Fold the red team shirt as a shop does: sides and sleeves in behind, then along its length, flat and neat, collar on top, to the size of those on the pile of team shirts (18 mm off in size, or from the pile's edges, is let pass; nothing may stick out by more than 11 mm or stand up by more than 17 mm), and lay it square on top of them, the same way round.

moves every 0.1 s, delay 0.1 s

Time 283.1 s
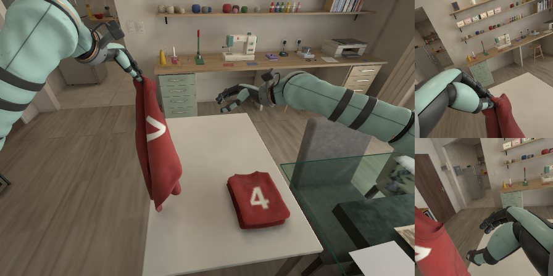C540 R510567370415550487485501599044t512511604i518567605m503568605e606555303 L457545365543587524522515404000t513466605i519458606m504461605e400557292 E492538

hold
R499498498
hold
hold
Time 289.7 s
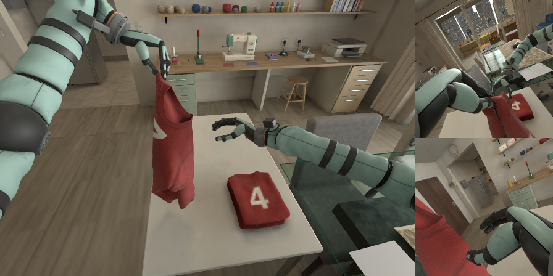C540 R507586362404524486485499599044t512511604i518567605m503568605e608577296 L473542360528591471409516462000t513465605i518458605m504461605e429541302 E492538

hold
hold
hold
hold
hold
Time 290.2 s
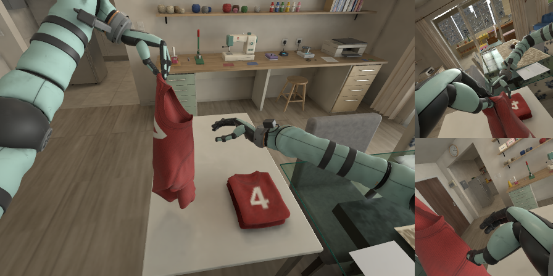C540 R507586362404524486485500599044t512511604i518567605m503568605e608577296 L473542360528591470409515462000t513465605i518458605m504461605e429540302 E492538

L498499497
hold
hold
L499498497
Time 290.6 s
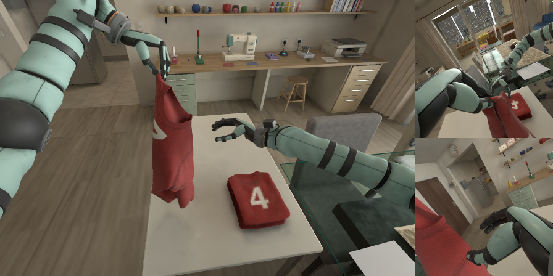C540 R507586362404524486486499599044t512511604i518567605m503568605e608577296 L473543360528591470409515462000t513465605i518458605m504461605e429540302 E492538

hold
hold
hold
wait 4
R498499498500499500500 L499499497500501500500
